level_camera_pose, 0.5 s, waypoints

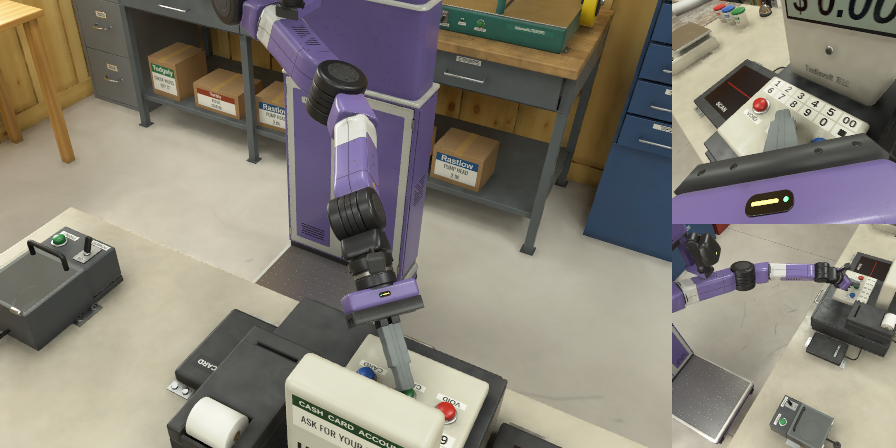R 113 769 609, 27 62 -74, -94 0 -35, 0. Camera 923, 1 62 79, 100 -2 0
R528692402527562426406500465000

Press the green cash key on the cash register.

R528693402527561426406500465000
